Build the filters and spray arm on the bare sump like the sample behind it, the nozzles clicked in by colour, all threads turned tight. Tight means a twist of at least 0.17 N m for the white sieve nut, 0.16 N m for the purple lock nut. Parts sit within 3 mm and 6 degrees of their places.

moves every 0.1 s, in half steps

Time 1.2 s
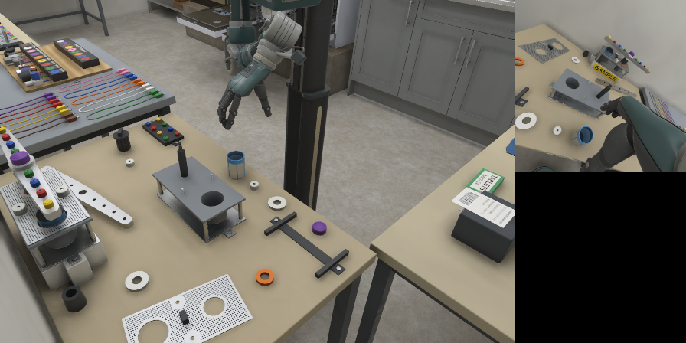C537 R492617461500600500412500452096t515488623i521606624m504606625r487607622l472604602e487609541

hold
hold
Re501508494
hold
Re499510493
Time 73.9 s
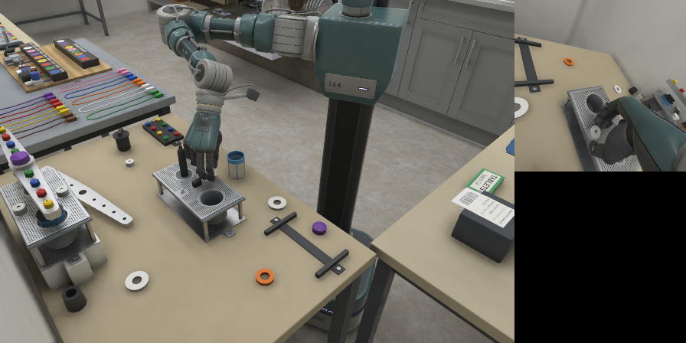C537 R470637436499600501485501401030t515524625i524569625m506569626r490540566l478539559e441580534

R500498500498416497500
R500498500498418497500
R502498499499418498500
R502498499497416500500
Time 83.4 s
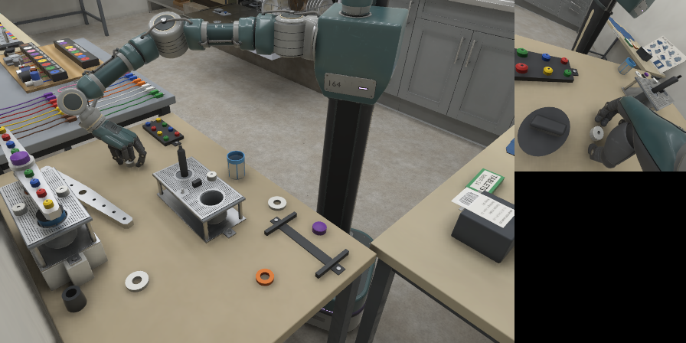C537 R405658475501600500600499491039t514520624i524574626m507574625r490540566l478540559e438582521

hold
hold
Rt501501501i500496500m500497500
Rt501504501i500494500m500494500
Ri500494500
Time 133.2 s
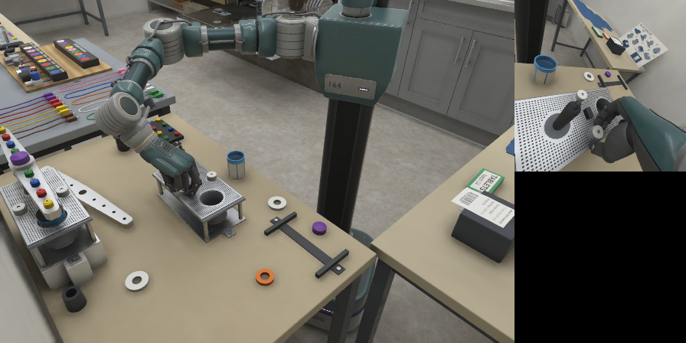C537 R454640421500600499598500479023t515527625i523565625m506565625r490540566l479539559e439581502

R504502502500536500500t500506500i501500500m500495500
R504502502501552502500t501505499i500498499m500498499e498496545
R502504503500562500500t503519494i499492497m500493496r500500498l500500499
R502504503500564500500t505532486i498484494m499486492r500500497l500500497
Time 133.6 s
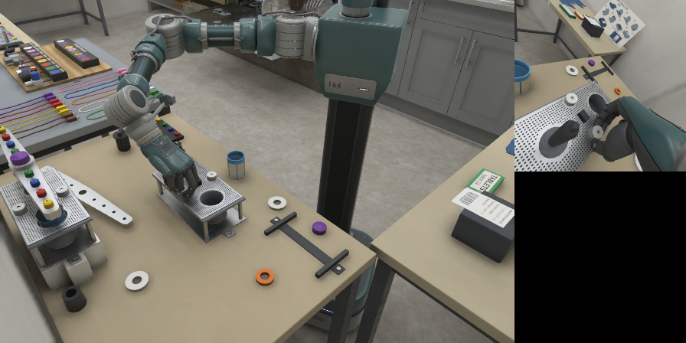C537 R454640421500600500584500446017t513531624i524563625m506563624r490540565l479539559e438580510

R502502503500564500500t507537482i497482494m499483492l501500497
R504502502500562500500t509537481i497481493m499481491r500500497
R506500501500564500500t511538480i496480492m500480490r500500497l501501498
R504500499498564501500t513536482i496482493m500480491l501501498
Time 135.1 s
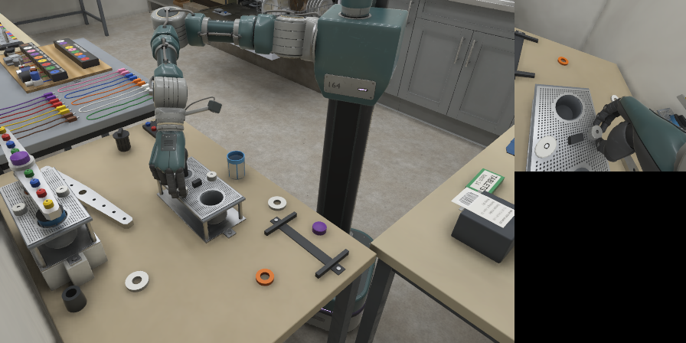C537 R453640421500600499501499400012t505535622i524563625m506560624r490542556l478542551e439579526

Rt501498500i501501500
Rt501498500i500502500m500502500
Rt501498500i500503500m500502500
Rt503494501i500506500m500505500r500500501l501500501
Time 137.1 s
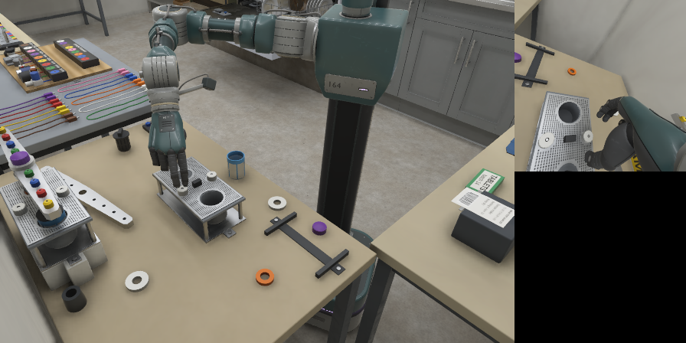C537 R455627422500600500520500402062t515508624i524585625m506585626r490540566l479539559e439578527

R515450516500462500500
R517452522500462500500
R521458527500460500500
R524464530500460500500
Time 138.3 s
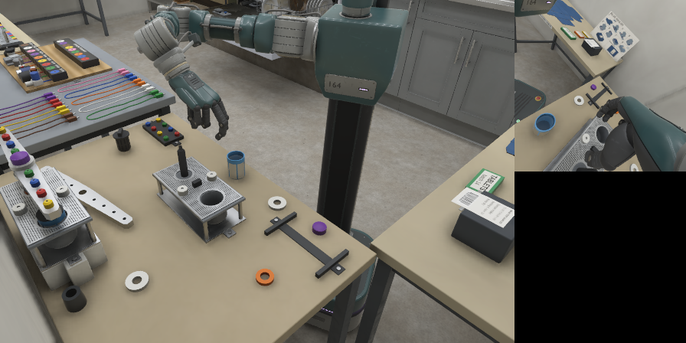C537 R470612444500600499586500449062t515508624i524585625m506585626r490540566l479539559e440578532

R535506544502462499500
R534510542500462500500
R531514542500462500500
R530518540502462499500
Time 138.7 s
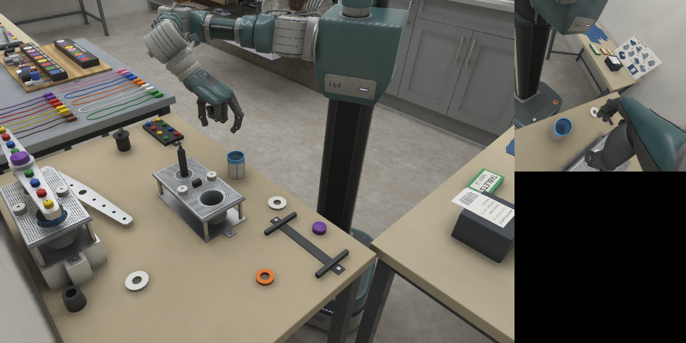C537 R476615453500600499597500475062t515508624i524585625m506585626r490540566l479539559e441579534

R527526537502464499500
R526532533500462500500
R524538530500462500500
R520542525500462500500
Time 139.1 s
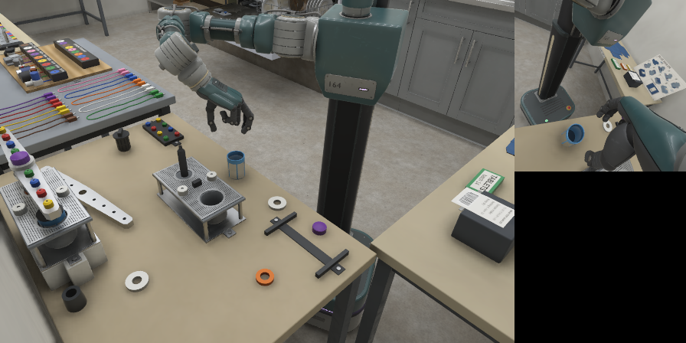C537 R481622459500600500600500502062t515508624i524585625m506585626r490540566l479539559e441580534

R516544520500462500500
R512546516500462500500
R512550511502462499500
R508550507500464500500
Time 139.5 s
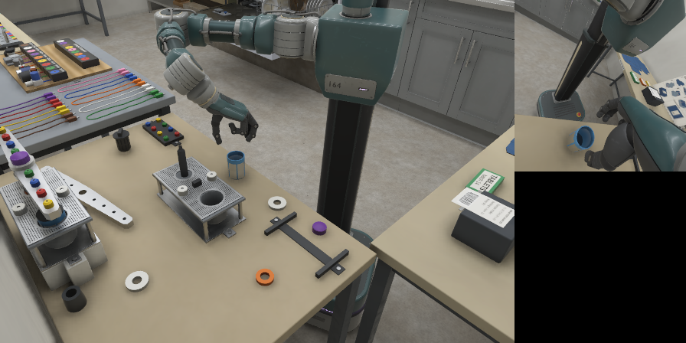C537 R483632462500600500596500529062t515508624i524585625m506585626r490540566l479539559e439581529

R505548506500468500500
R504542505500476500500
R504526502500486500500
hold
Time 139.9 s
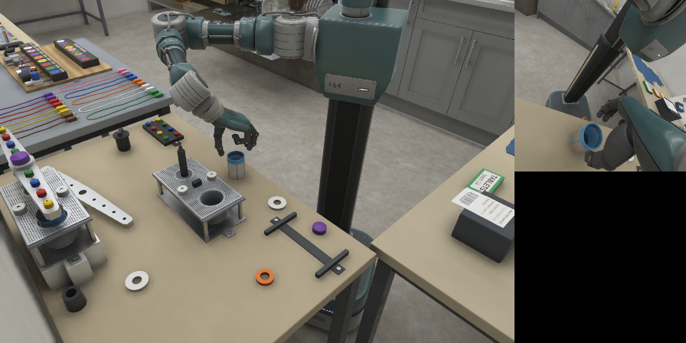C537 R483640462501600500590499543062t515508624i524585625m506585626r490540566l479539559e439582524

hold
R501498502
R501502502
R504516499
R506528498
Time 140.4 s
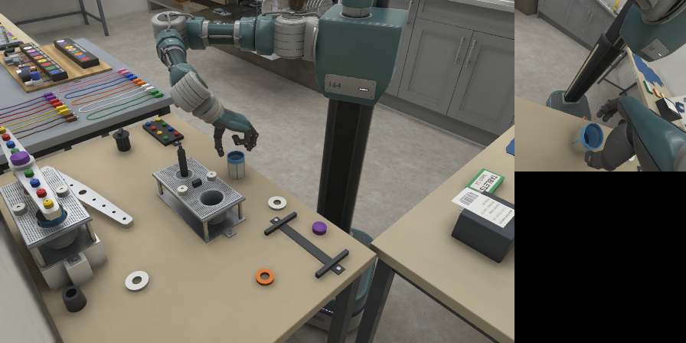C537 R483641462500600500590500543062t515508624i524585625m506585626r490540566l479539559e439582524

R504530499
R503524500
hold
R503504500
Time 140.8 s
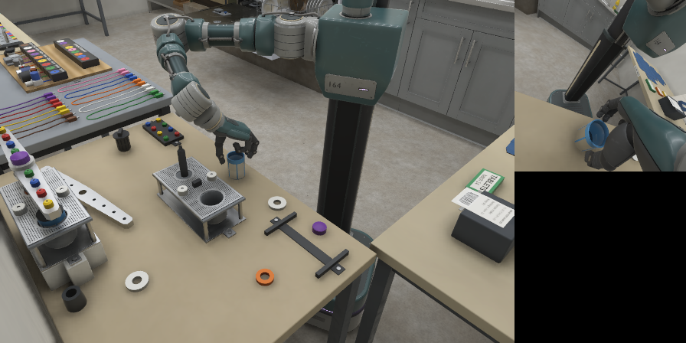C537 R483646462500600500590500543062t515508624i524585625m506585626r490540566l479539559e438583523

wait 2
Rt500503500i500498500m500497500
Rt500505500i500495500m500495500
Rm500495500
Rt500505500i500495500m500495500
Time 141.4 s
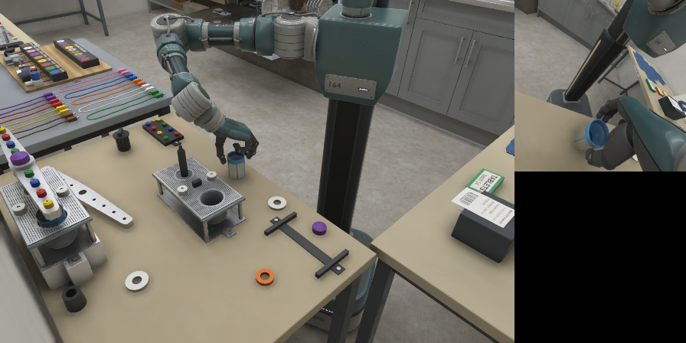C537 R483646462500600500590500543054t516512624i524582625m506581626r490540566l479539559e438583523

Rt499504500i500495500m500495500
Rt499504500i500495500m500494500
Rt500504500i500495500m500494500
Rt500499500i500495500m500498500
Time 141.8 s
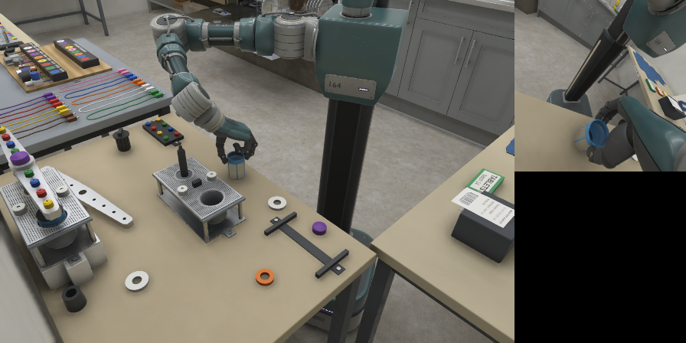C537 R483646462500600500590500543045t515515624i524576626m506575626r490540566l479539559e438583523

Ri500495500m500500499
Rt500504500i500499500m500497499
Rt501511499i500498500m500495499r500501498l500500498
Rt501512499i500498499m500495499r500500497l501500497
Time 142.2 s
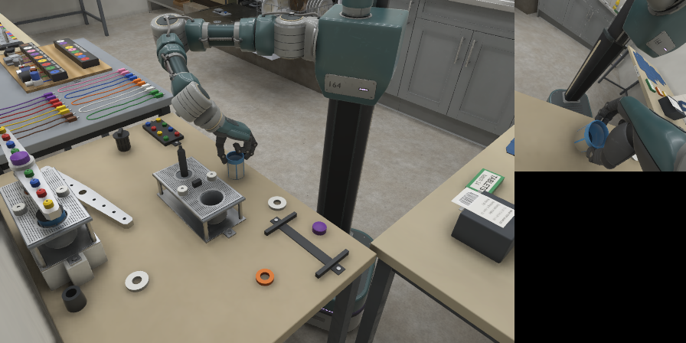C537 R483646462500600500590500543044t515515625i524574626m506574625r490540566l478539559e438583523

Ri499496499m500495499
Ri499495499m500494499r500500497l501501498
Rr500500497l501500498
Rl500500498
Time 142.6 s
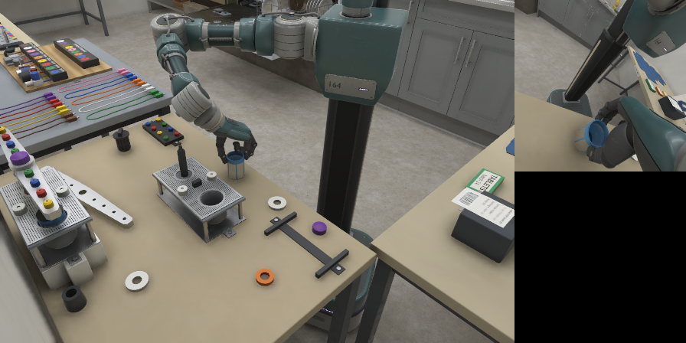C537 R483646462500600500590500543043t515516625i523574625m506574625r490540561l479540555e438583523

Rr500500497l500500498
R502496503
R501478502r500501497l500501498
R502454499
R500428490
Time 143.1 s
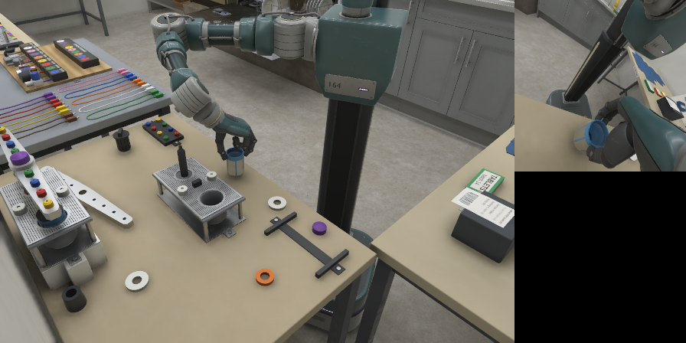C537 R483642462500600500590500543043t515516625i523574625m506574626r490541558l479541553e439583523

R498412478t500510499r500501498l500501498
R491412456
R485422436e497474441
R478446415r499502499e499472422
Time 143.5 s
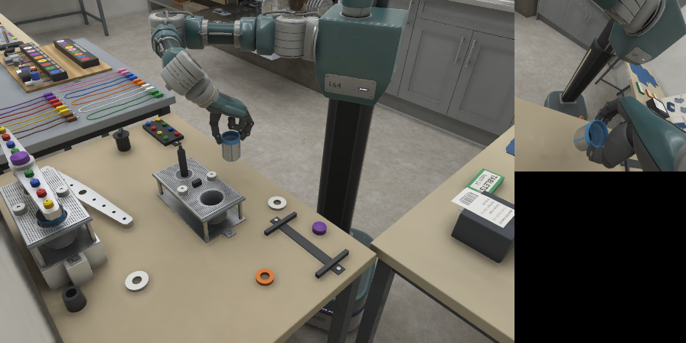C537 R481624454501600500590500543043t515516625i523574625m506574626r490541556l478542551e438579516

R477466403
R475486397
R473498396
R473510399
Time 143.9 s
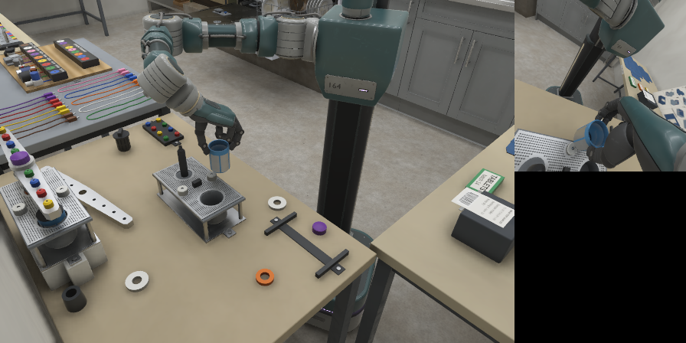C537 R475620433501600501590499543043t515516625i523574625m506574626r490543556l478542551e440576497

R475516407
R483524434e519502437
R490530459
R498520484
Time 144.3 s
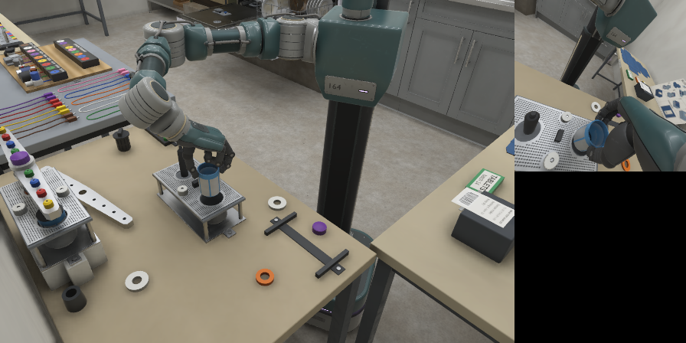C537 R471624417501600501590499543043t515516625i523574625m506574626r490543556l478542551e443577483

R500508497
hold
hold
R507510502496500501500
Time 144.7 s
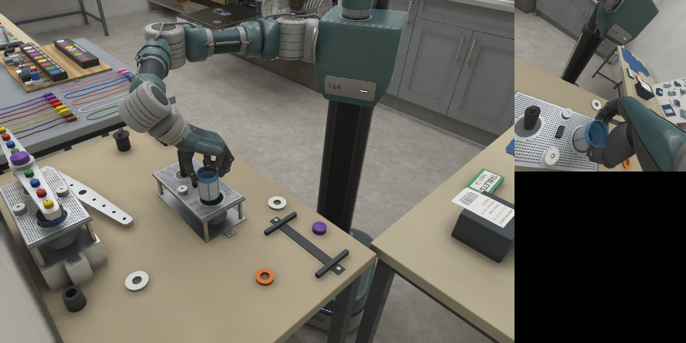C537 R471626417501600500590499543043t515516625i523574625m506574626r490543556l478542551e443577483

R511522501490500500500
R510534503
R504542502
R503550500
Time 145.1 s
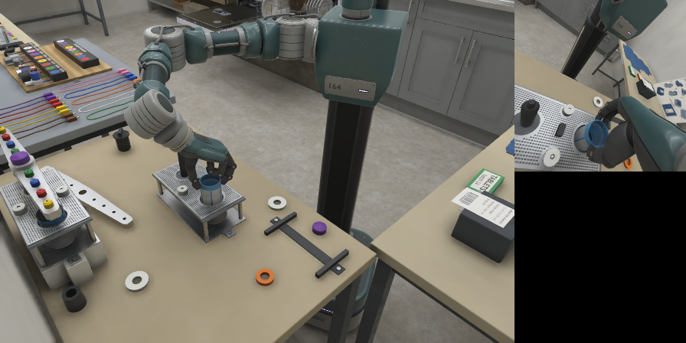C537 R472632417501600496590501543043t515516625i523574625m506574626r490543556l478542551e443580484

R503550500
R502538503
R502522503
R503510500
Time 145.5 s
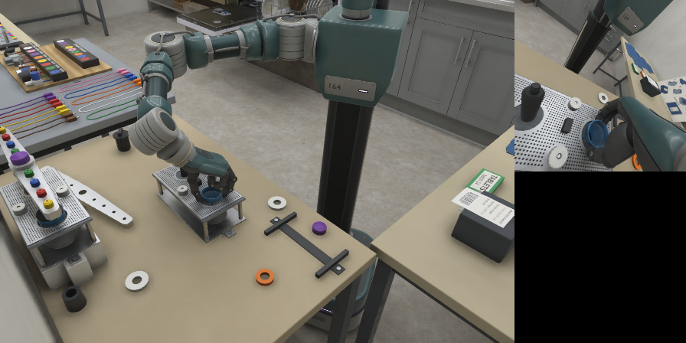C537 R472640417501600496590501543043t515516625i523574625m506573626r490543556l478542551e443584484

hold
Rt499510498i500497500
hold
Rt499508499i500498500m500496499
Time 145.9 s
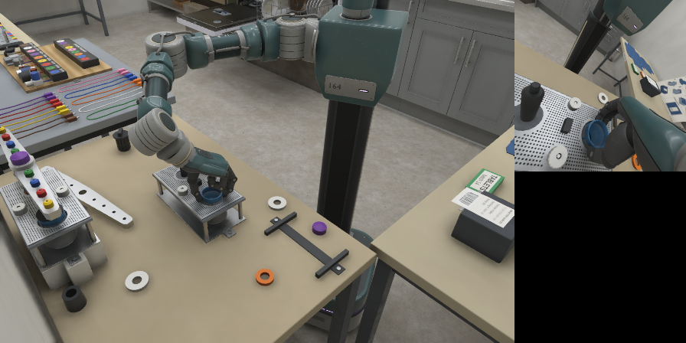C537 R472640417501600496590501543043t514516624i524574625m506573626r490543556l478542551e443584484

Rt500502500i500499500m500498500
R501504502t501499500i500501500m500501500
Rt501499500
Rt501498500i500503500m500502500
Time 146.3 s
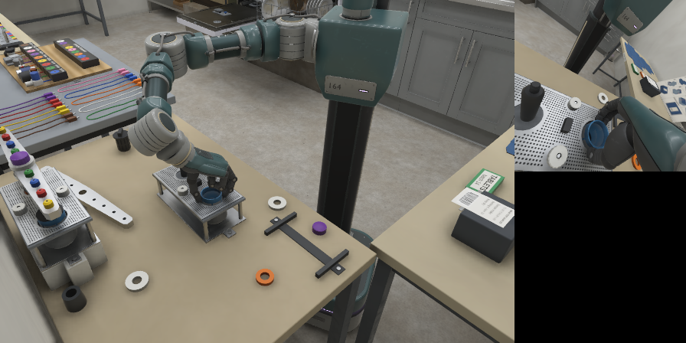C537 R472640417501600496590500543045t515514624i524574625m506574626r490543556l478542551e443584484

Rt500498500i500503500m500503500
Rt500495500i500508500m500508500r500499501l500499501
Rt500494500i500511501m500511500r500499502
Rt500494500i500512501m500511500r500498506l501498505
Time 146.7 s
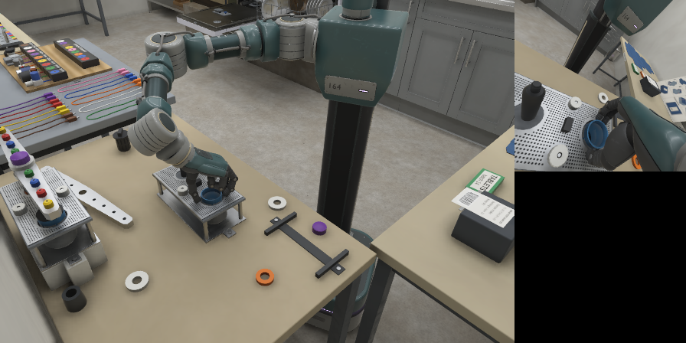C537 R472640417501600496590501543054t515510624i524578625m506580625r490542557l478541551e443584484

Rt500498500i500511501m500509500r500499504l501499504
Rt500502500i500510500m500502500r500497505l501498504
Ri500509500m500497500r500498503l501498503
R504500502r500499503l501499503e500496500
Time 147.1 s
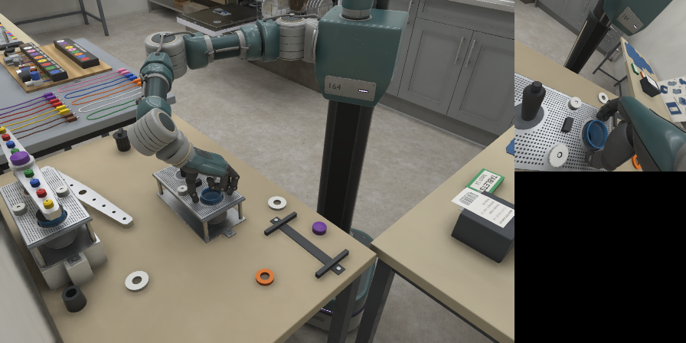C537 R472640417501600496590501543061t515509624i523584625m506586625r490539563l479538556e443584484

R504484502498504501500e497486505
R504464502498512501500r500500502
R501448504500524500500i500496500r500500502l500501501
R498444507500534500500i500494500
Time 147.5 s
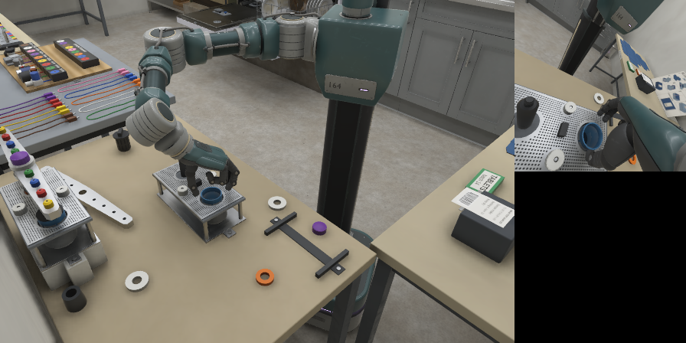C537 R472634417501600496594501535062t515510624i524589626m506584625r490539565l479539559e442581486

R492444512501540502500r500501501
R488448517501540502500i500497500l500500501
R483452521500540500500
R479458525500540500500
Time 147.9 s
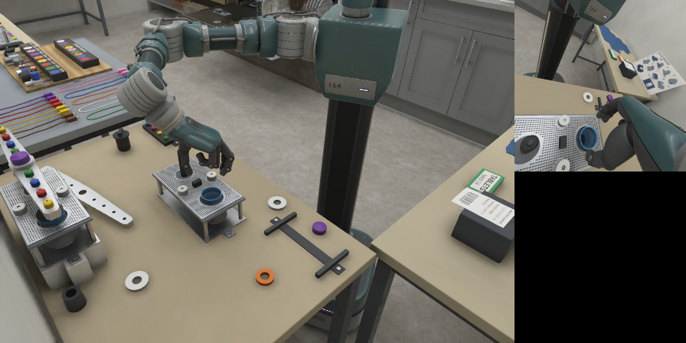C537 R469624420499600496600501507059t515510624i524584626m506584625r490540566l479539560e439578497

R472464530500540500500e492488560
R471470534500540500500
R470476536500540500500
R469482538500540500500
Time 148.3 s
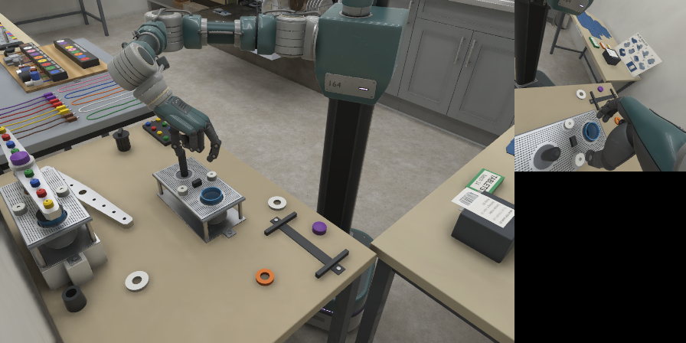C537 R463617427498600497598501478059t515510624i523584626m506584625r490540566l479539560e438576510

R466486540500540500500
R466488540502540499500
R466492540502540499500
R466494540501540502500
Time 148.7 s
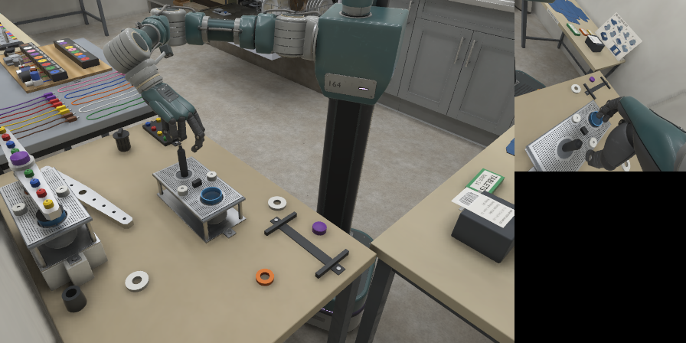C537 R455615435498600498587500451059t515510624i523584626m506584625r490540566l479539560e439578525

R464498539501540502500
R466498540500538500500
R464498539500538500500
R466498540500540500500
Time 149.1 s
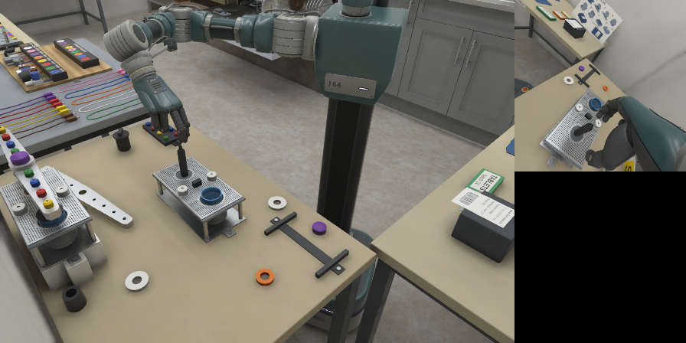C537 R447615443498600499570501428059t515510624i523584626m506584625r490540566l479539560e442580537

R466498540500540500500
R464500541501540502500
R463500540501540502500e523516551
R466500540500540500500e523518545
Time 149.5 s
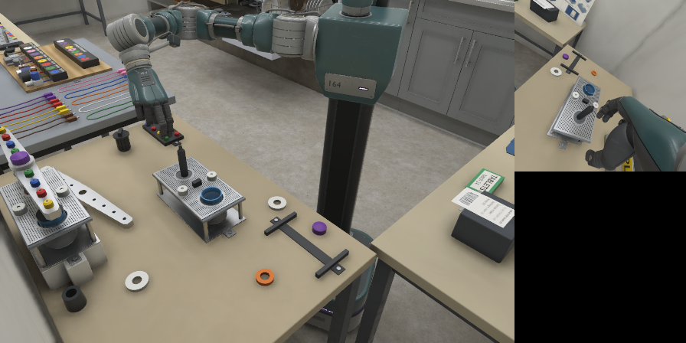C537 R439615451498600500546501411059t515510624i523584626m506584625r490540566l479539560e446582549

R466498540500540500500e525516544
R466496540500540500500e525514541
R466498540500540500500
R466500540500540500500
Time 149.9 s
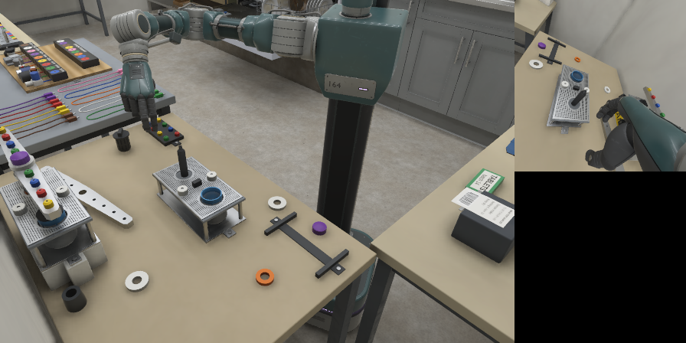C537 R431615459498600500518500402059t515510624i523584626m506584625r490540566l479539560e451585557

R464500539500540500500
R464498539500540500500
R466498540501538502500
R466498540501538502500
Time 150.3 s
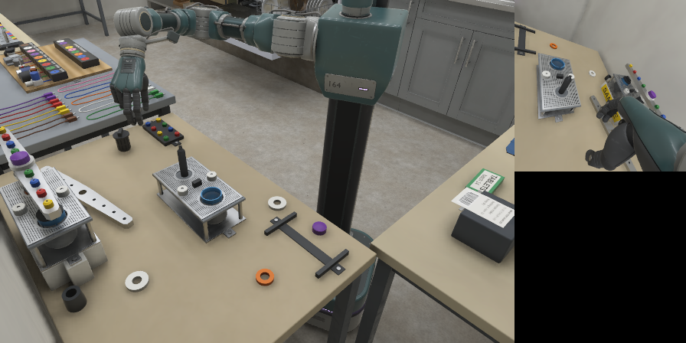C537 R423615468499600500490500401059t515510624i523584626m506584625r490540566l479539560e456586564

R464500539500540500500
R463500540500540500500
R463500540500540500500e517510518
R464500539500540500500
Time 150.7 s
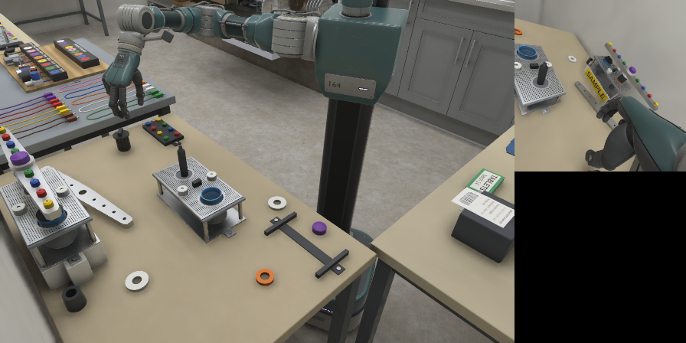C537 R415615476499600501462500408059t515510624i523584626m506584625r490540566l479539560e460587569

R464502539501540502500
R466506540501540502500
R466510540500540500500
R466512537500540500500
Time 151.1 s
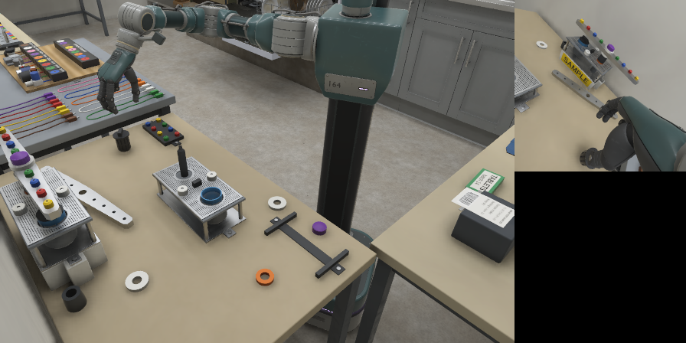C537 R407616484500600500437500422059t515510624i523584626m506584625r490540566l479539560e463587572

R466516537501540502500
R468522533501540502500
R471528531500540500500e505506503
R475536530500540500500e504504505
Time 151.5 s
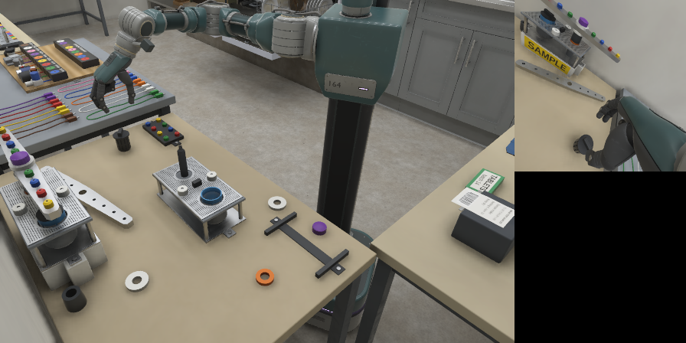C537 R400621492500600501417501444059t515510624i523584626m506584625r490540566l479539560e464587574

R479540525500540500500e502498503
R483546521501540502500e498500497
R487546513500540503500
R493552511501538502500
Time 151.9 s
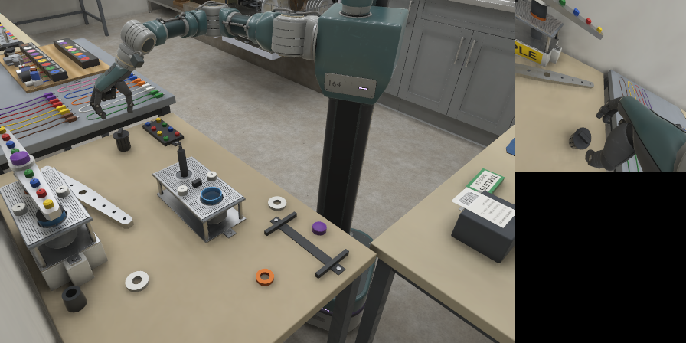C537 R395630496500600500405500470059t515510624i523583626m506584625r490540566l479539560e464587574

R497550505500534500500
R500544503500526500500
R501528502500514500500
R503510500
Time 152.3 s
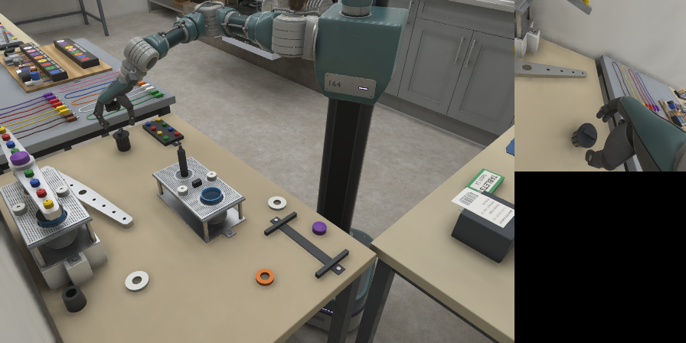C537 R394639497500600500401500488059t515510624i523583626m506584625r490540566l479539560e462586572

hold
hold
R502480499
R502460499500496500500
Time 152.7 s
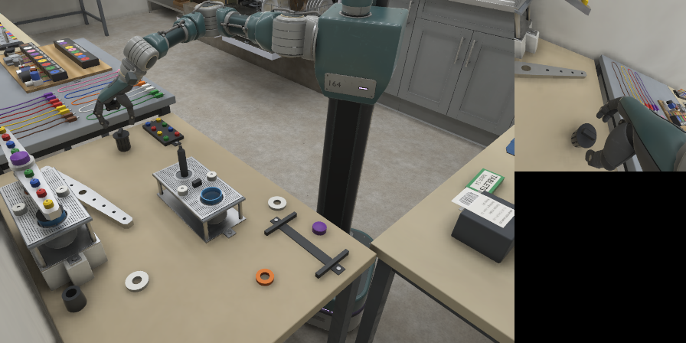C537 R394637497500600500401500488059t515510624i523583626m506584625r490540566l479539560e462586572

R502438496500484500500
R502426493500474500500e504504505
R500420484500468500500e496508495
R500422474500466500500
